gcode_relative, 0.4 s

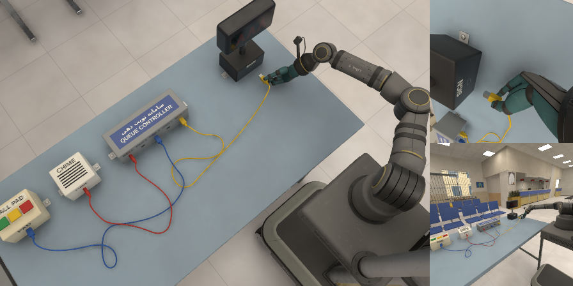R 579 -54 46, 43 90 -11, -3 -10 -99, 2, tips 13 29 104, 14 50 106, 5 38 53. Base. Camera 189 505 1183, 27 -22 -94, -64 -77 0

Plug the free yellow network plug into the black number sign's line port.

G91 G1 X21.6 Y0.1 Z-5.4 A0.5 B-0.2 C0.2 S0.0
